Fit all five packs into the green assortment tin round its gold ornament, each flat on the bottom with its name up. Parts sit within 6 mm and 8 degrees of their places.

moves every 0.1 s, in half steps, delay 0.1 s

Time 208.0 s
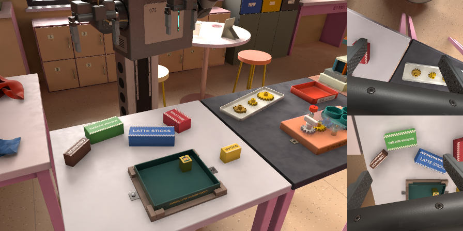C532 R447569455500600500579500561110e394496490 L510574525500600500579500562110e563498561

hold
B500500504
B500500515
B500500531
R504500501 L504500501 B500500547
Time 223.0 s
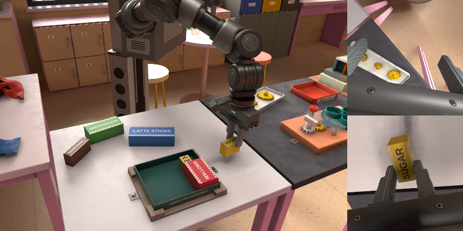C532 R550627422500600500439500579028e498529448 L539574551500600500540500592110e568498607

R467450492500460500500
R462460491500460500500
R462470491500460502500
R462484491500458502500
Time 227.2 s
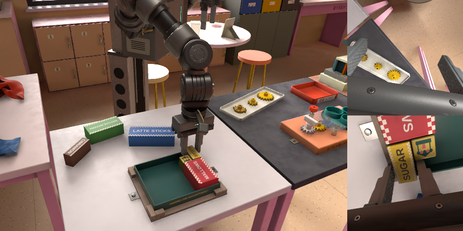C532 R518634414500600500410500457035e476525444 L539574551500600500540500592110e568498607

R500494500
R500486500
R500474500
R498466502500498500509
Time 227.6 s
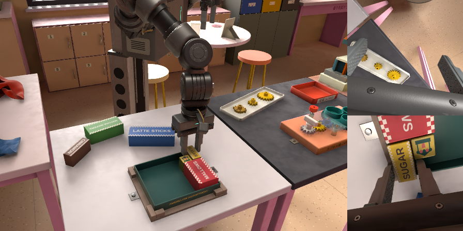C532 R518631414500600500410500457035e475523445 L539574551500600500540500592110e568498607

R493460507500488500500
R487460512500476500524
R478466519500466500500
R469476526500462500517
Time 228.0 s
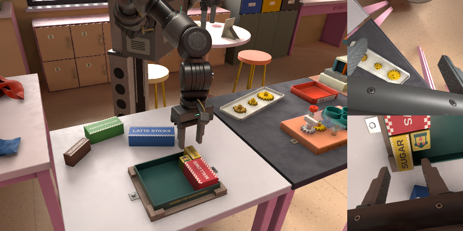C532 R516625416500600500414500448059e472518447 L539574551500600500540500592110e568498607

R460488534500460500500
R456496536500458500500
R455498538500456502500
R455498538500458502500
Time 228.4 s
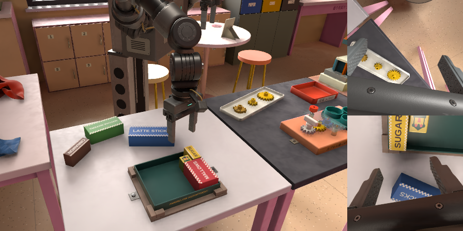C532 R509623422500600500432500427073e464513450 L539574551500600500540500592110e568498607

R455500538500460500500
R455500538500458500500
R455502538500458500500
R455504538500458502500
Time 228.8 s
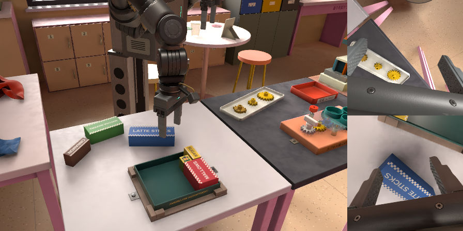C532 R500623430500600500455500411073e457510452 L539574551500600500540500592110e568498607

R455510538500458500500
R456518536500460500500
R460524534500460500500
R468526529500460502500
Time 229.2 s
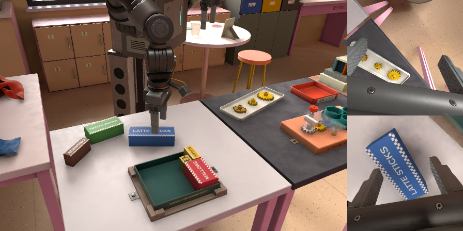C532 R491626438500600499484499401073e450510453 L539574551500600500540500592110e568498607

R476522519500466502500
R485516512500474502500
R493506507502486500500
hold
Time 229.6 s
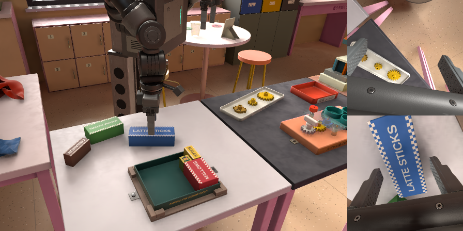C532 R487629440500600499503499400073e448511452 L539574551500600500540500592110e568498607

hold
R500500500
hold
R500504500
R500508502
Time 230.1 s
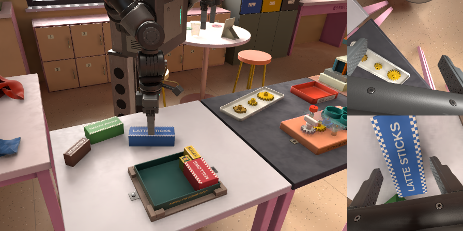C532 R487629441500600500503500400073e448512452 L539574551500600500540500592110e568498607

R500518502
R500528502
R500532500498500500500
R500526500
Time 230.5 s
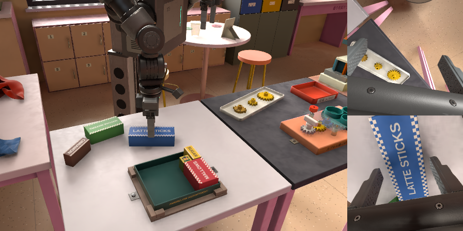C532 R487633441500600500503500400073e449515449 L539574551500600500540500592110e568498607

R500516500500500500482
R500506500
R500502502
R500502502
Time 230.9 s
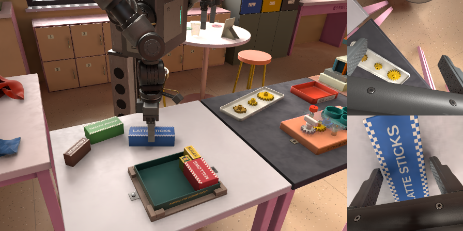C532 R487636441500600500503500400066e449517448 L539574551500600500540500592110e568498607

hold
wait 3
R500494500
R500486500500502500500
R499468494498508500500
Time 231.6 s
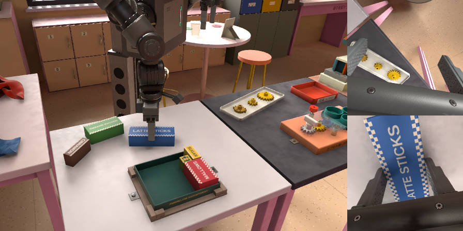C532 R487636441500600500503500400058e449516449 L539574551500600500540500592110e568498607

R502454486498518500500
R504444469500528500500
R506444453500538500500
R508446436500542500500e504476518
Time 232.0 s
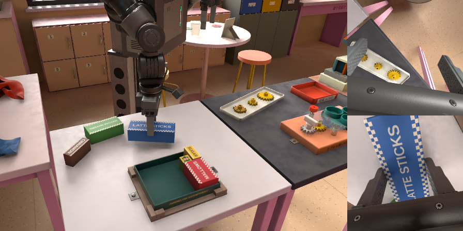C532 R488626435500600500486500401058e447511453 L539574551500600500540500592110e568498607

R510450426500544500500
R509460418500544500500
R509476418500542500500
R509488416500542500500
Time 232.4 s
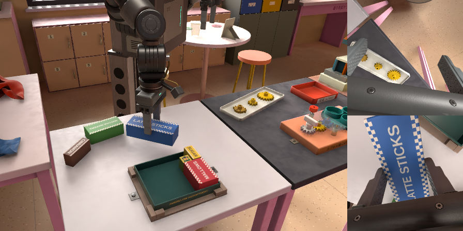C532 R489618422500600500461500408058e450510453 L539574551500600500540500592110e568498607

R509496416498544500500
R509498416498544500500
R509500420498542500500
R509502420498542500500
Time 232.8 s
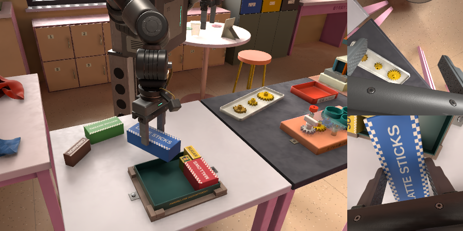C532 R491618406500600500436500423058e456515449 L539574551500600500540500592110e568498607

R509506420498542500500
R506510428500544500500
R506512439500542500500
R504510457498536500500
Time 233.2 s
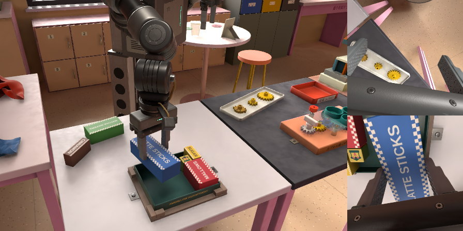C532 R492620390500600501415500447058e464523444 L539574551500600500540500592110e568498607

R504506473498526500500
R503502490
hold
hold
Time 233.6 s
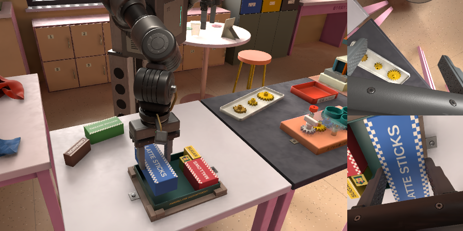C532 R493621386499600500410499457058e466526442 L539574551500600500540500592110e568498607

R500504502
R501510504500500498500
R501518504
R498522502
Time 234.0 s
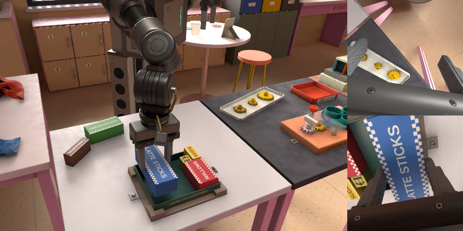C532 R493623387500600500410500457058e465527442 L539574551500600500540500592110e568498607

R498528500
R500528500
R502528500
R500528502
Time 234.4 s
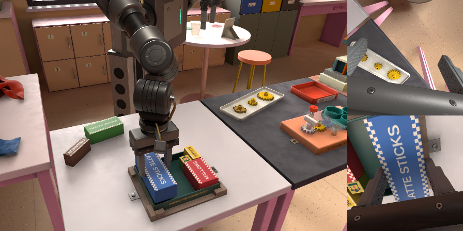C532 R493628387500600500410500457058e465530440 L539574551500600500540500592110e568498607

R498526502
R498522502
R502512500
R502508500500500500507
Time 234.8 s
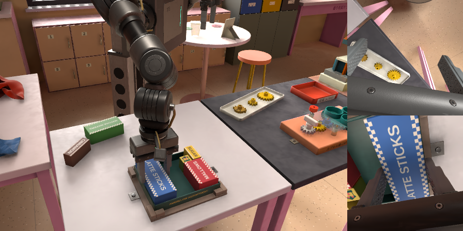C532 R493633387500600500410500457058e465533439 L539574551500600500540500592110e568498607

hold
hold
hold
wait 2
R500494502
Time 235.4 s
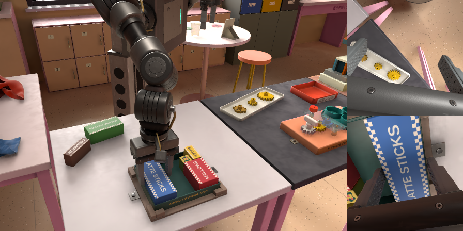C532 R493633387500600500410500457065e466533439 L539574551500600500540500592110e568498607

R500486502
R498474502
R496466503500502500495
R487460508500510500500
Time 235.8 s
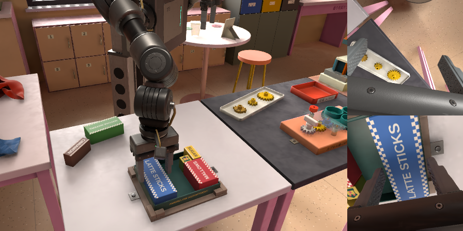C532 R493629387500600500409500458065e465531440 L539574551500600500540500592110e568498607

R472460514500520500488
R447468525500526500500
R426478536500530500493
R409490547500534500500
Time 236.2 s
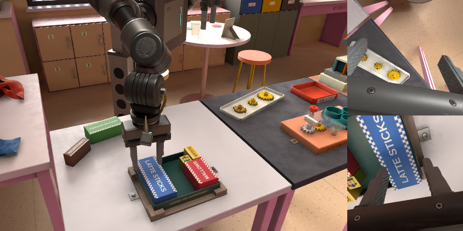C532 R484623391501600499404500472046e454526443 L539574551500600500540500592110e568498607

R400496552500534502500
R396500554500534502500
R396500554500532502500
R396502554502534500500
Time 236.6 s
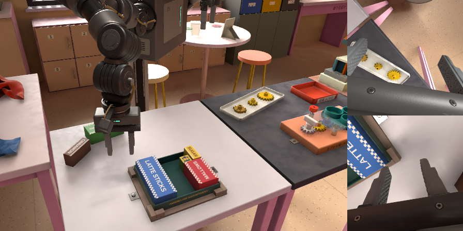C532 R462623403500600499400500497046e432524449 L539574551500600500540500592110e568498607

R394504555502534500500
R394510555500534500500
R396518554500532502500
R407524547500532502500
